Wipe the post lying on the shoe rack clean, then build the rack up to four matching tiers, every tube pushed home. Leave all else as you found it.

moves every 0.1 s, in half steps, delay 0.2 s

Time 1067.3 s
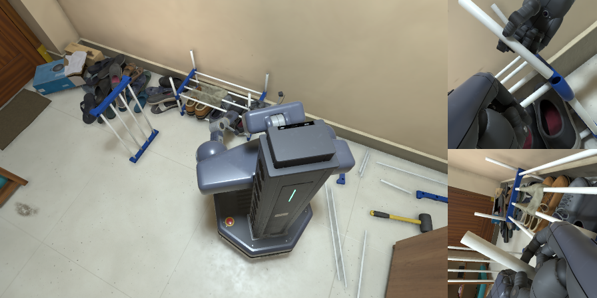C561 R516814490407484468464541584003t517533606i519556609m506545562r490543556l478542551e588805407 L499836480518594528451533420000t521456581i517452624m507457574r490460566l477461560e472811370

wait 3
R500498500
L500498500
hold
hold
R501506494
R503512490
R502514493
R500510497
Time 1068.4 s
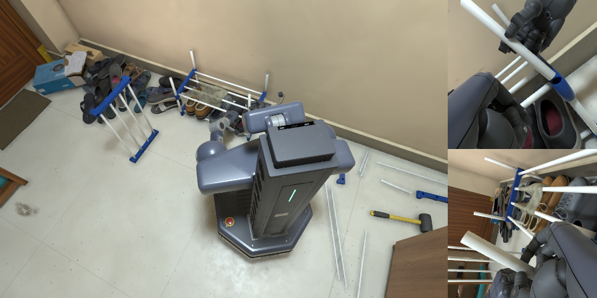C561 R516815489407485468465541584003t517533606i519556609m506545562r490543556l478542551e588805407 L499836480518594528451534420000t521456581i517452624m507457574r490460566l477461560e472811370

hold
R500500500
R500498503
R501498504
R499500506t502515492i505478482
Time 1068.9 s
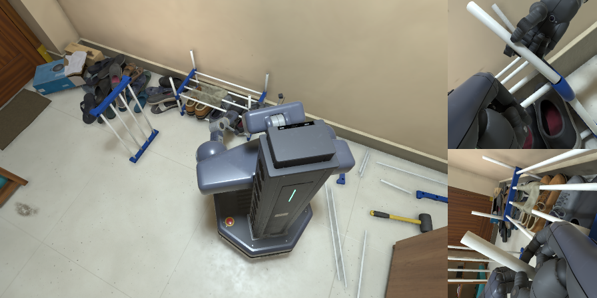C561 R516817489406485468465541584003t517533606i519556609m506545562r490543556l478542551e588805406 L499836480518594528451534420000t521456581i517452624m507457574r490460566l477461560e472811370

R500502503503500500500
R500498493516500501500
R500494480528500501500
R501492472533500500500
R501494472533500500500
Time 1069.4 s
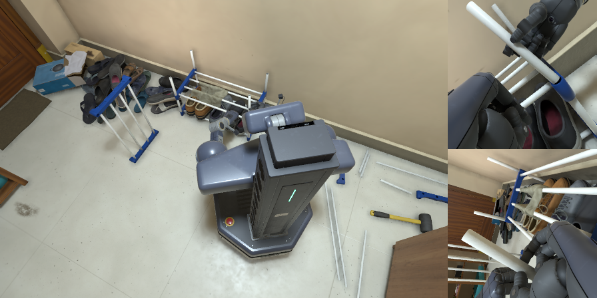C561 R516817488407487467464534587003t517533607i519556608m506545562r490543556l478542551e588805407 L499836480518594528451534420000t521456581i517452624m507457574r490460566l477461560e472811370

R500496470533500500500
R500496470533500500500
R500496480521500501500
R501498492508498501500
R500500497
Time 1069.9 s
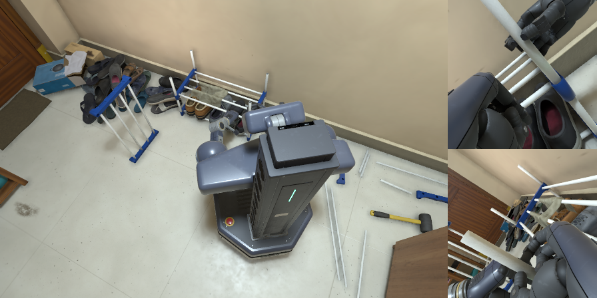C561 R516816481407498465465507593003t517533607i519556608m506545562r490543556l478542551e586808399 L499836480518594528451534420000t521456581i517452624m507457574r490460566l477461560e472811370

R499502498
R499502498
hold
hold
hold
hold
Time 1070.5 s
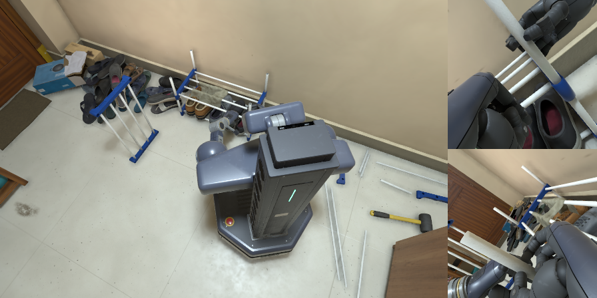C561 R516817480407498464464505593003t517533607i519556608m506545562r490543556l478542551e586808399 L499836480518594528451534420000t521456581i517452624m507457574r490460566l477461560e472811370

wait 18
L503484498
L509466498502502499500
R500498500 L518442497502502496500
L522422493501502494500
L525410493501504494500
L528406494502504493500
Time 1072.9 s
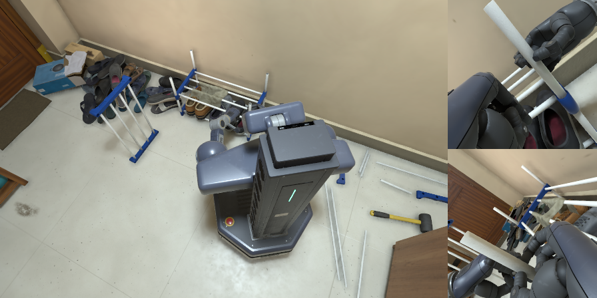C561 R516817480407498464464505593003t517533607i519556608m506545562r490543556l478542551e586808399 L502827479520594529451535420000t521456581i517452624m507457574r490460566l477461560e471811371

L528404494502504493500
L527404492502504493500
L527404492502504493500
L528408494502504493500
L528418497504504495500
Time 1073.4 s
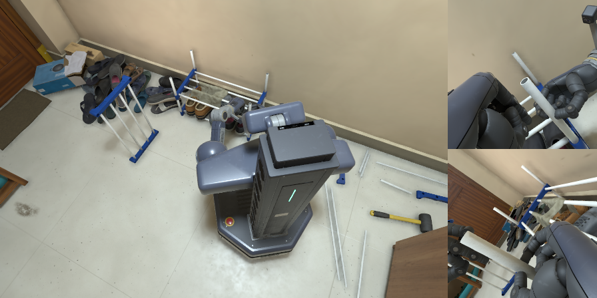C561 R516817480407498464464505593003t517533607i519556608m506545562r490543556l478542551e586808399 L509801477527592530450540423000t521456581i517452624m507457574r490460566l477461560e470809380

L526434501504504495500
L523464507
L521496514500500497500
L515512514
L508516511
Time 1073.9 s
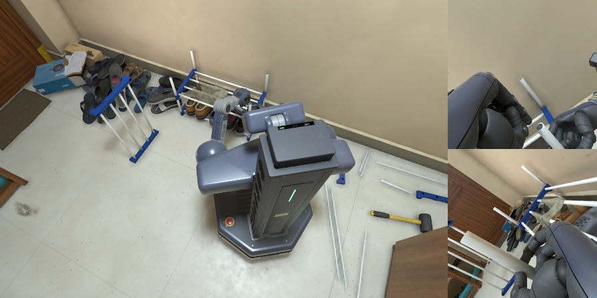C561 R516817480407498464464505593003t517533607i519556608m506545562r490543556l478542551e586808399 L517784478531590531450543425000t521456581i517452624m507457574r490460566l477461560e469805393

L505510506
hold
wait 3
Rt503515492
hold
hold
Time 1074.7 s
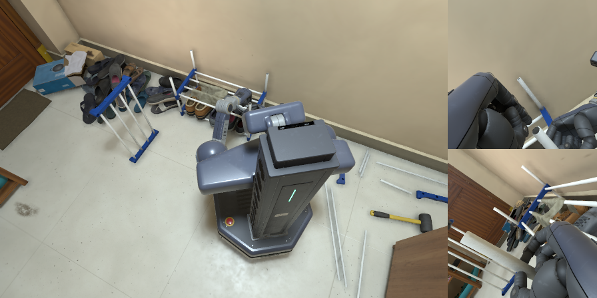C561 R516817480407498464464505593003t517533607i519556608m506545562r490543556l478542551e586808399 L518787480532589531451544425000t521456581i517452624m507457574r490460566l477461560e470805392

L496508498
L493516498
L495518496
L498516497
L499514498
L500510500
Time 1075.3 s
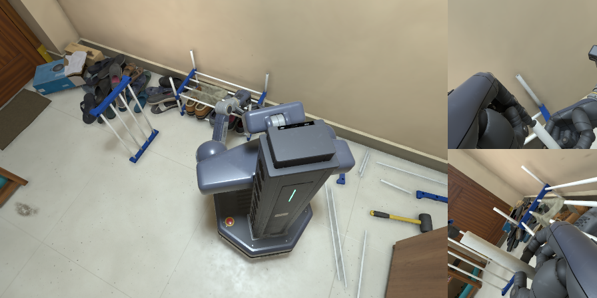C561 R516817480407498464464505593003t517533607i519556608m506545562r490543556l478542551e586808399 L517790480532589531451544425000t521456581i517452624m507457574r490460566l477461560e470806390

hold
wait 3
Rt502511495i503484489 L500504497
Rt501503498i501494497 L500506497
Rt500499500i500501500 L502506499
R502498499t500498500i500502500 L503506500
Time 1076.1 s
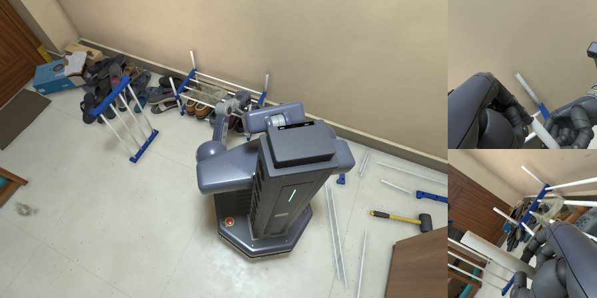C561 R516817480407498464464505593003t517533607i519556608m506545562r490543556l478542551e586808399 L517792480532589532451544425000t521456581i517452625m507457574r490460566l477461560e470807388

R507498502t500496501i500502499
R516500505t500495501i500504499m500500501r500500501 L504508499
R531500511t499490500i498513498m500499505r500499502l500500503 L504512499
R542500516t499493500i498511499m500499506r500498506l501498505 L502516499i500502499
R548498517502502496500t500498499i499507500m500500506r500499504l501497506 L500518497
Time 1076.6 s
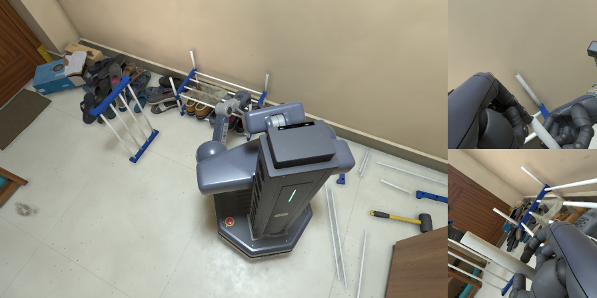C561 R518816481407498464464505593009t517529608i519560608m506545562r490543556l478542551e586808399 L518792480532589532451545425000t521456581i517451625m507457574r490460566l477461560e470807388

R546498515506502491500m500500506r500498506l500499503 L500522497
R540494513511502484500i500499500m500500506r500499505l500500502 L500524497i500501500
R533492510516502478500l500500502 L500528497i500503499
R525490506519502473500e518498497 L500530497i501505498
R524488505520504470500r500500501 L500530497
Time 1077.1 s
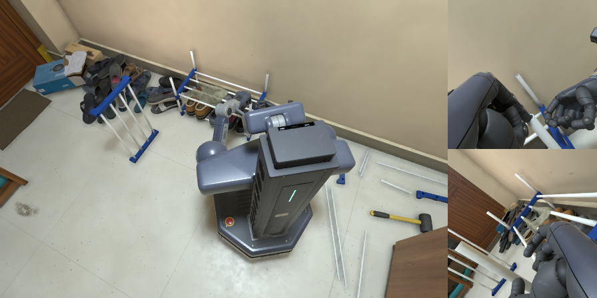C561 R530816485406506465465504594018t517524607i517571608m506544572r490540563l478540557e589807402 L518792480533588533451546426000t521456581i516447626m507457574r490460566l477461560e470807387

R522488503520504470500l501500501 L502534499i501510497
R521490501520504470500 L502536499i502513496
R521490504521504469500 L502538499i502513496
R521490504521504469500l500499501 L502540499i502514496
R521490504520504470500 L503542498i502514495
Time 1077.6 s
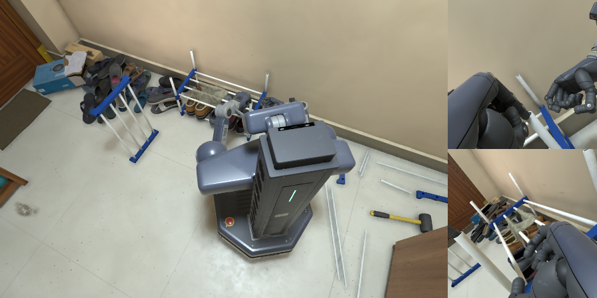C561 R537815487411537473468495595018t517524607i517570608m506544574r490540566l479540559e592807400 L517792480533588535452547427000t521456581i516443627m507457574r490460566l477461560e470807386

R522490503520504470500 L503544498
R521490501521504469500 Li503516495
R520490503520502470500 Li503518494
R520492503520502470500 Li503520493
R520492503520504470500 Li503518493
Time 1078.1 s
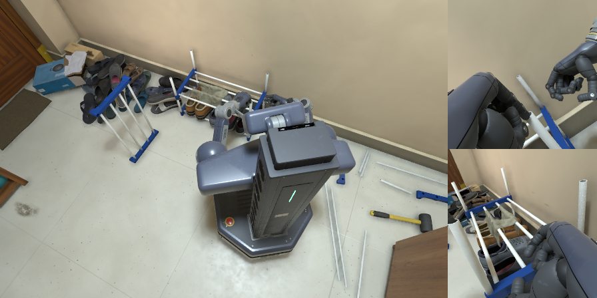C561 R544813488426566487469485594018t517524607i517570608m506544574r490540566l479539560e593807398 L518792480534587536452548427000t521456581i516443627m507457574r490460566l477461560e470808385

R520492503520504470500 Li503519493
R520492503520504470500 Li504521491
R520494503521504469500 Li502520492
R518494504521504469500 L503546498489502506500
R518494504520504470500
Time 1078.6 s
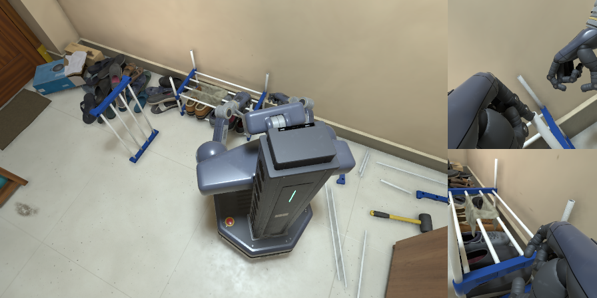C561 R550811489448585504467476591018t517524607i517570608m506544574r490540566l479539560e593808396 L517792480534587536452549427000t521456581i522449626m507457574r490460566l477461560e470808385

R518494501520504470500 Li503513494
R518494501520504470500 Li503513494
R516494501518504474500
R511496502513502480500
R508498501509502486500
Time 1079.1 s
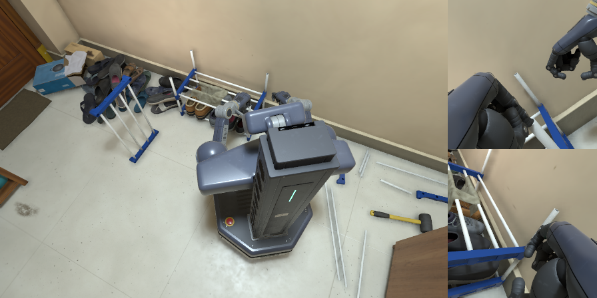C561 R557810491475594523462468587018t517524607i517570608m506544574r490540566l479539560e591809392 L518794480533588534451547426000t521456580i518456623m507457574r490460566l477461560e470808385

Li502509496
hold
Li502508496
Li502510495
Li502510495
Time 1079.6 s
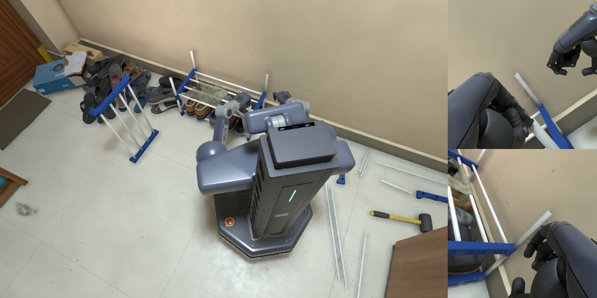C561 R559809491486594531460466585018t517524607i517570608m506544574r490540566l479539560e590810390 L518794480533588534451546426000t521456580i518456623m507457574r490460566l477461560e470808385

Li499508496
R500502500 Li501508497
hold
Li501507497
Li501505497
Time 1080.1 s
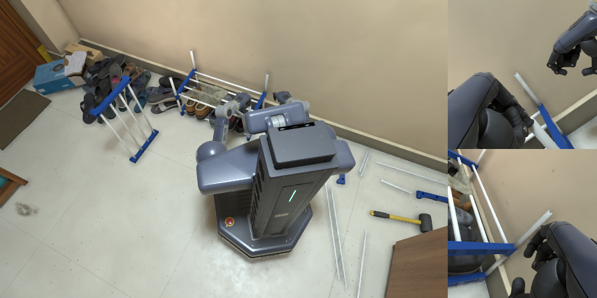C561 R559809491486594530460466585018t517524607i517570608m506544574r490540566l479539560e590810390 L518794480533588534451546426000t521456581i518456623m507457574r490460566l477461560e470808385

Li500505498
hold
Li500506498
hold
R500500500 L502524499i500505498
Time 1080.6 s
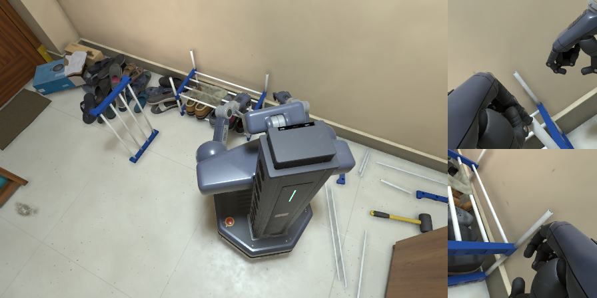C561 R559809491486594530460466585018t517524607i517570608m506544574r490540566l479539560e590810390 L518795480533589533451546426000t521456581i517453624m507457574r490460566l477461560e470808385

L503530500
L503536500
L502538499
L502538499i500504498
L502538499i500505498
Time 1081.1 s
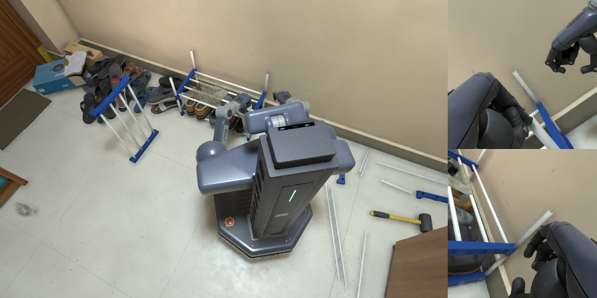C561 R559809491486594530460466585018t517524607i517570608m506544574r490540566l479539560e590810390 L518796480533588533451546426000t521456581i517453624m507457574r490460566l477461560e471808385

L502538499
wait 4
L502530499
L503518500
L503496500
L500472503
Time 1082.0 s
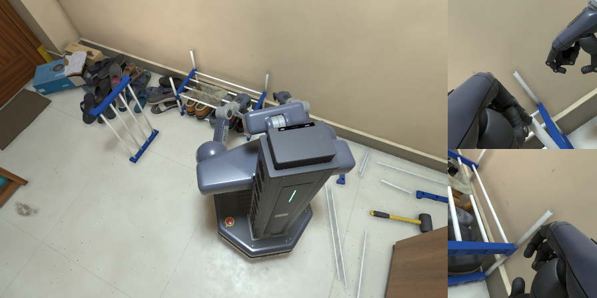C561 R559809491486594530460466585018t517524607i517570608m506544574r490540566l479539560e590810390 L518796480533588534451547426000t521456581i517453624m507457574r490460566l477461560e471808384

L486448501500498500500i499500500
L468438497504494499500i499496501
L442446499510488500500
L418456502513484500500i500498501
L404460500513482498500
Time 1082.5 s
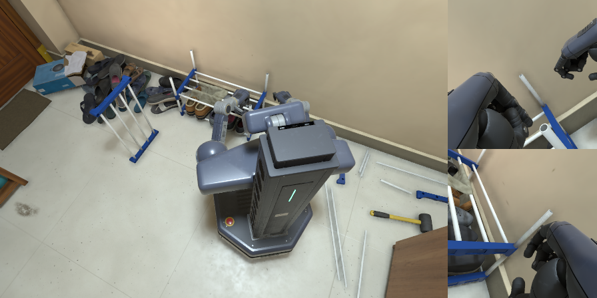C561 R559809492486594530460466585018t517524607i517570608m506544574r490540566l479539560e590810390 L515787481532589533452545425000t521456580i518456623m507457574r490460566l477461560e470806391

L402462499513482498500
L400466500514482499500i499498501
L400466500514482499500
L404466500514482499500
L412466499514482499500
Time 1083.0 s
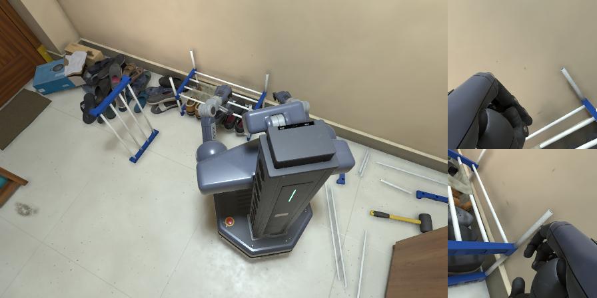C561 R559809492486594530460466585018t517524607i517570608m506544574r490540566l479539560e590810390 L489776482526583549465556424000t521456581i518453624m507457574r490460566l477461560e466806388

L432474499512486499500
L454484499507492500500
L477492500503496500500
hold
L500500500
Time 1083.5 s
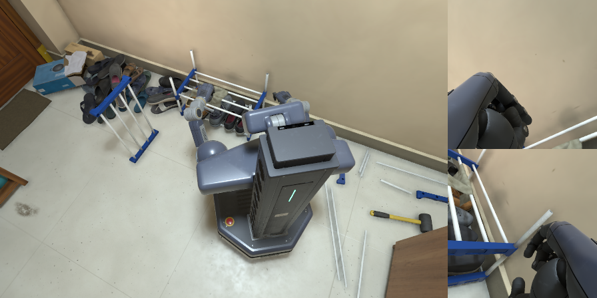C561 R559809492486594530460466585018t517524607i517570608m506544574r490540566l479539560e590810390 L468768482519577561476564427000t521456581i517452625m507457574r490460566l477461560e463806388

hold
hold
hold
L502500499
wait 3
R497484500504498502500 L502484499503500498500
R494464502508496504500e513496510 L500462497508500497500
R491436504513492508500e519494518 L499436498512502496500
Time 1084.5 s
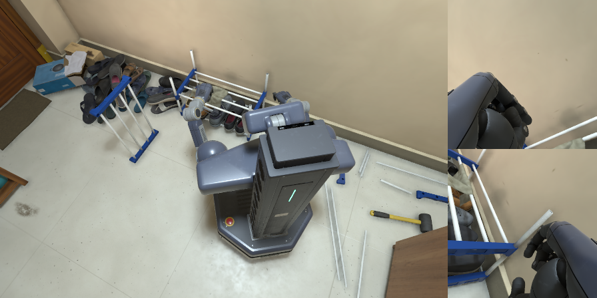C561 R559809492485594531460466585018t517524607i517570608m506544574r490540566l479539560e590810390 L467768482519577562477564427000t521456581i517452625m507457574r490460566l477461560e463806388

R485416504518490511500e519492526 L498414497518502494500
R484402505522490513500 L498400497520502493500
R482398506522488513500 L498396497520504493500
R482400506522488513500 L499400498521504491500
R485408504521490511500 L498408497520502493500
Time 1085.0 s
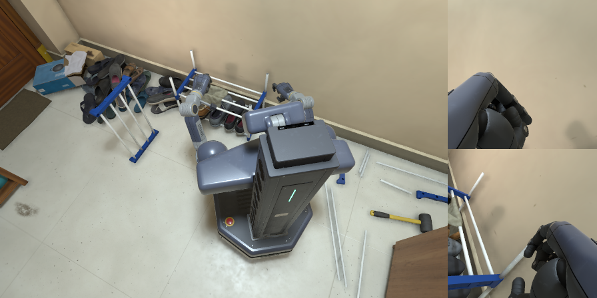C561 R555788493474586544457449575018t517524607i517570608m506544574r490540566l479539560e594808395 L467746482524566571479575437000t521456581i517452625m507457574r490460566l477461560e459801396

R490430503514492509500 L499430498515502496500
R492456503510494507500 L499454498510502497500
R497480502 L499476498
R499494498
L502500499
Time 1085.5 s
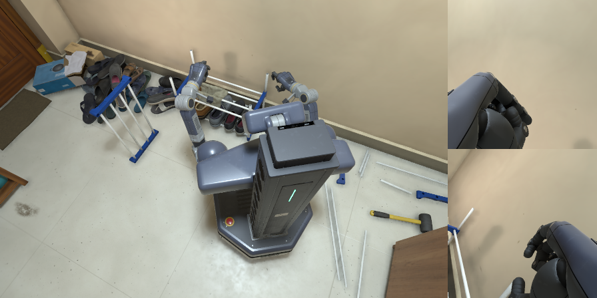C561 R551769495464577553456436563018t517524607i517570608m506544574r490540566l479539560e599804404 L467727482529554579482584449000t521456581i517452625m507457574r490460566l477461560e454794407

hold
hold
R500498500 B500505499
B501513499
B502522498
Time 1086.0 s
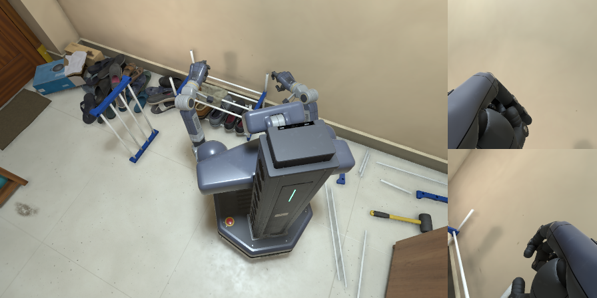C561 R551769495463577553457436563018t517524607i517570608m506544574r490540566l479539560e599804404 L467726482529554579482584449000t521456581i517452625m507457574r490460566l477461560e454793407

B502530497
B503538496
B503545495
B504551494
B504557494
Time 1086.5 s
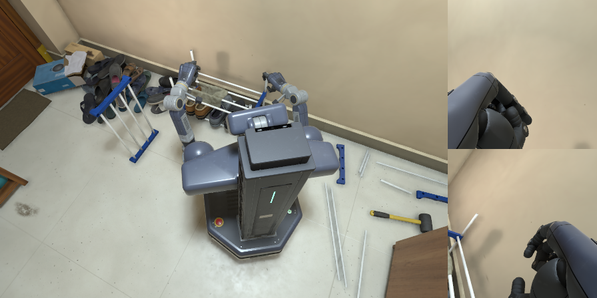C561 R537769494464577553457436563018t517524607i517570608m506544574r490540566l479539560e586804403 L453726482530554579481584449000t521456581i517452625m507457574r490460566l478461560e441793407

B504562493
B505565493
L499498498 B505567493
B505568493
B505569492
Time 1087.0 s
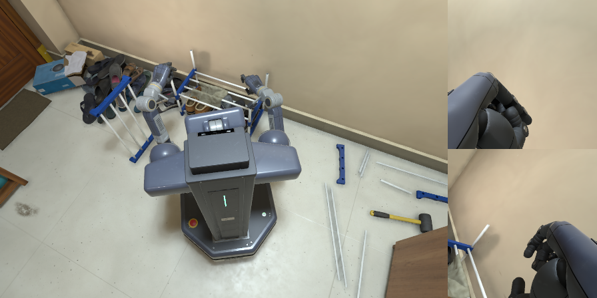C561 R507768491465577554459436565018t517524607i517570608m506544574r490540566l479539560e555804399 L423726481532554578480584450000t521456581i517452625m507457574r490460566l477461560e411793406

B505567492
B505565493
B504561494
B504557494
B504551494
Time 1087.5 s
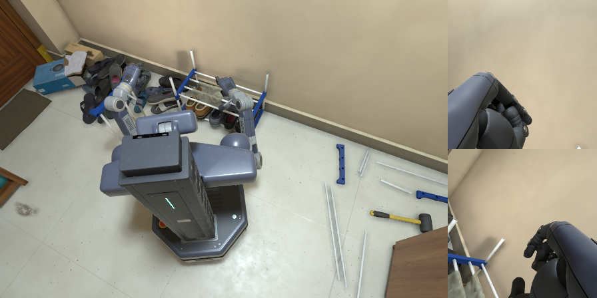C561 R474769489467577555461436566018t517524607i517570608m506544574r490540566l479539560e519804396 L389726482534554577479584450000t521456581i517452625m507457574r490460566l478461560e375793407

B503545495
B502537496
B502529497
B502521497
B501513498
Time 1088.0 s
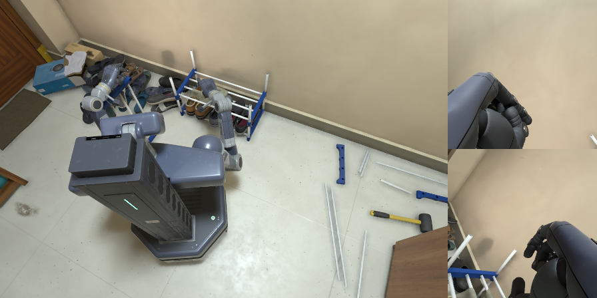C561 R452768488468577556462436566018t517524607i517570608m506544574r490540566l479539560e493804394 L367726482535554576478584451000t521456581i517452625m507457574r490460566l477461560e349793408

hold
hold
hold
hold
hold
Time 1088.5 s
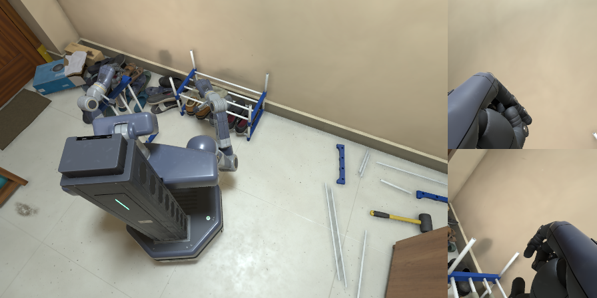C561 R448769488468577556462436567018t517524607i517570608m506544574r490540566l479539560e487804394 L363726483536554576477584451000t521456581i517452625m507457574r490460566l478461560e343793409

Lt500500504i499495502m500500502
Lt499504522i499479504m499498515r500501508l501501502
Lt496524540i500460503m498481538r499498529l501502519
Lt495548539i501450499m498457547r498470552l498484542
Lt496551521i504462497m499447534r497442547l494449544
Lt498534504i504480497m500459514r499441527l494437525
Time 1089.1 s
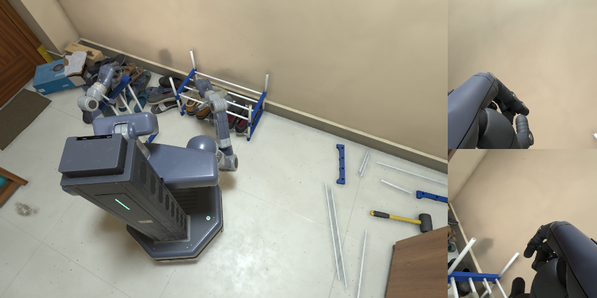C561 R448769488468577556462436567018t517524607i517570608m506544574r490540566l479539560e487804394 L363726483536554576477584451012t519466611i516428629m505450602r490462584l479464571e343793409

Lt499516497i503489497m500477501r499459505l496449502
Lm500487500r500482498l500479494
Lr500492498l500491496
hold
hold
